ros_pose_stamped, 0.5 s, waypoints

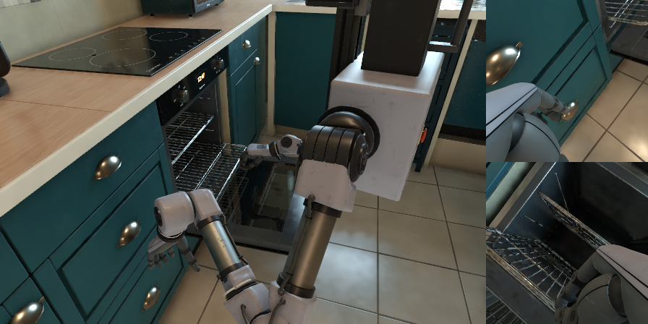R 520 -222 429, 49 23 -84, 76 36 54, 0, tips 15 41 124, 21 51 125, 5 49 125, -11 51 122, -29 52 109. L 363 354 529, -31 0 -95, -95 8 31, 96, tips 15 12 123, 26 -105 124, 5 -106 125, -16 -106 122, -40 -102 103. Base. Camera -92 728 1219, 45 -69 -56, -85 -52 -4
right_pose: {position: {x: 0.5202, y: -0.2216, z: 0.4294}, orientation: {x: 0.513, y: 0.812, z: 0.236, w: 0.150}}
right_gripper: {position: 0.0000}
right_thumb: {thumb_x: 0.0150, thumb_y: 0.0406, thumb_z: 0.1239}
right_index: {index_x: 0.0207, index_y: 0.0510, index_z: 0.1252}
right_middle: {middle_x: 0.0050, middle_y: 0.0495, middle_z: 0.1250}
right_ring: {ring_x: -0.0111, ring_y: 0.0509, ring_z: 0.1218}
right_little: {little_x: -0.0291, little_y: 0.0519, little_z: 0.1093}
left_pose: {position: {x: 0.3627, y: 0.3536, z: 0.5287}, orientation: {x: 0.672, y: -0.724, z: -0.104, w: 0.116}}
left_gripper: {position: 0.0960}
left_thumb: {thumb_x: 0.0150, thumb_y: 0.0120, thumb_z: 0.1231}
left_index: {index_x: 0.0259, index_y: -0.1054, index_z: 0.1244}
left_middle: {middle_x: 0.0050, middle_y: -0.1062, middle_z: 0.1253}
left_ring: {ring_x: -0.0161, ring_y: -0.1064, ring_z: 0.1217}
left_little: {little_x: -0.0397, little_y: -0.1020, little_z: 0.1032}
base: {forward: 0.0000, left: 0.0000, turn_left: 0.000}

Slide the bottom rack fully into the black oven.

right_pose: {position: {x: 0.5698, y: -0.2082, z: 0.3732}, orientation: {x: 0.511, y: 0.805, z: 0.255, w: 0.164}}
right_gripper: {position: 0.0005}
right_thumb: {thumb_x: 0.0156, thumb_y: 0.0443, thumb_z: 0.1228}
right_index: {index_x: 0.0207, index_y: 0.0488, index_z: 0.1243}
right_middle: {middle_x: 0.0050, middle_y: 0.0495, middle_z: 0.1246}
right_ring: {ring_x: -0.0116, ring_y: 0.0516, ring_z: 0.1218}
right_little: {little_x: -0.0293, little_y: 0.0519, little_z: 0.1093}
left_pose: {position: {x: 0.3646, y: 0.3540, z: 0.5292}, orientation: {x: 0.672, y: -0.724, z: -0.104, w: 0.115}}
base: {forward: 0.0001, left: -0.0006, turn_left: 0.000}
